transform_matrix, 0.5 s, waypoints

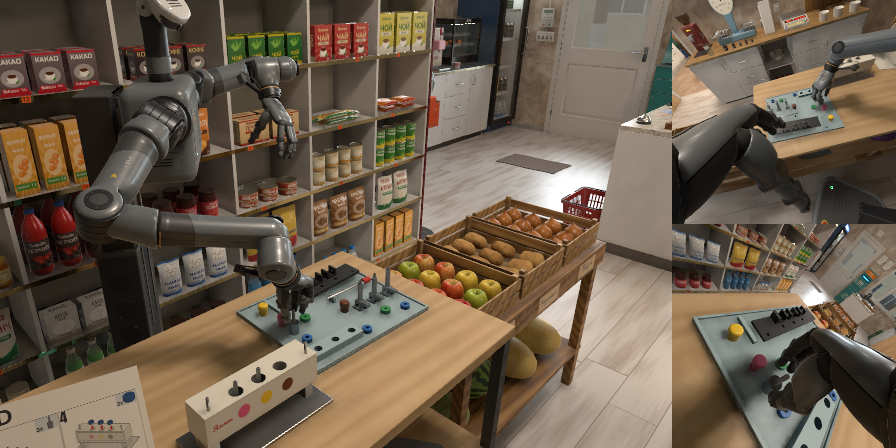R 343 -436 924, 0 0 -100, 51 86 0, 38, tips 17 19 123, 26 74 125, 6 74 125, -13 40 67. L 320 -35 1220, -37 -12 -92, -69 69 19, 96, tips 17 13 122, 29 -106 123, 6 -107 125, -18 -107 121. Base. Camera 259 -1512 1616, 16 90 -40, 99 -17 0
right matrix: -0.858 0.514 0.001 0.343 0.514 0.858 0.000 -0.436 -0.001 0.000 -1.000 0.924; gripper: 0.038; thumb: 0.017 0.019 0.123; index: 0.026 0.074 0.125; middle: 0.006 0.074 0.125; ring: -0.013 0.040 0.067
left matrix: -0.620 -0.695 -0.365 0.320 -0.710 0.694 -0.115 -0.035 0.334 0.188 -0.924 1.220; gripper: 0.096; thumb: 0.017 0.013 0.122; index: 0.029 -0.106 0.123; middle: 0.006 -0.107 0.125; ring: -0.018 -0.107 0.121
base: 0.000 0.000 0.000

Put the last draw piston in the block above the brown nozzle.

right matrix: -0.857 0.515 0.001 0.343 0.515 0.857 0.000 -0.436 -0.001 0.001 -1.000 0.900; gripper: 0.030; thumb: 0.017 0.024 0.123; index: 0.026 0.069 0.125; middle: 0.006 0.069 0.125; ring: -0.013 0.040 0.066
base: 0.000 0.000 0.001
